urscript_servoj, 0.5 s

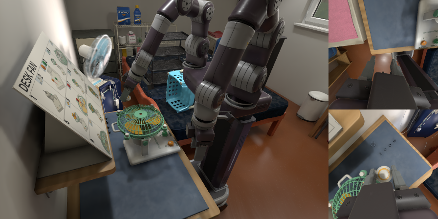R joints -18 2 60 84 -53 26 99, 468 -134 266, 38 -24 -90, -54 -84 0, 46. L joints 25 0 40 112 0 29 -43, 319 311 283, -1 0 -100, -31 -95 1, 45. Torso joints 809. Base. Camera 605 650 754, -34 -74 -58, -93 37 6
servoj([-0.3224, 0.0395, 1.0511, 1.4692, -0.9307, 0.4454, 1.7210]) # right
rq_move(131) # right
servoj([0.4377, 0.0005, 0.7052, 1.9464, -0.0035, 0.4980, -0.7490]) # left
rq_move(134) # left
set_torso([0.809])
set_base([0.000, 0.000, 0.0000])

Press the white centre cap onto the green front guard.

servoj([-0.7398, 0.1199, 1.0232, 1.2832, -0.8445, 0.8543, 2.0996]) # right
rq_move(157) # right
servoj([0.4378, -0.0014, 0.7054, 1.9482, -0.0021, 0.4963, -0.7505]) # left
set_base([0.000, 0.000, -0.0006])
